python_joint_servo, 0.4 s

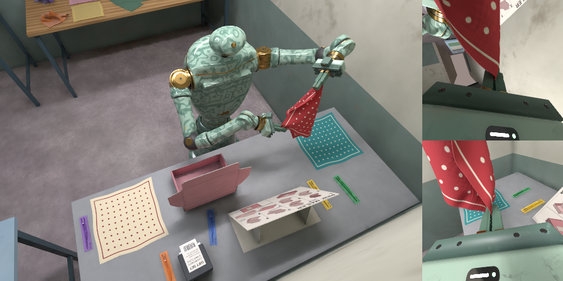R joints 67 11 -55 108 -146 62 -10, 505 141 1061, 35 87 -34, 93 -35 6, 2. L joints 114 60 -57 97 143 -76 161, 518 207 1334, 48 -81 -34, 84 31 45, 2. Torso joints 265. Base. Camera 1018 -470 2039, -50 22 -84, 39 92 1
right.servo_j([1.176, 0.199, -0.960, 1.889, -2.554, 1.087, -0.174])
right.gripper.move(0.002)
left.servo_j([1.996, 1.051, -0.992, 1.689, 2.487, -1.321, 2.811])
left.gripper.move(0.002)
torso.move(0.265)
base.move(0.000, 0.000, 0.000)

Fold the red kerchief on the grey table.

right.servo_j([1.331, 0.297, -0.990, 1.893, -2.429, 1.247, -0.281])
right.gripper.move(0.000)
left.servo_j([1.912, 1.108, -0.969, 1.692, 2.513, -1.296, 2.701])
left.gripper.move(0.000)
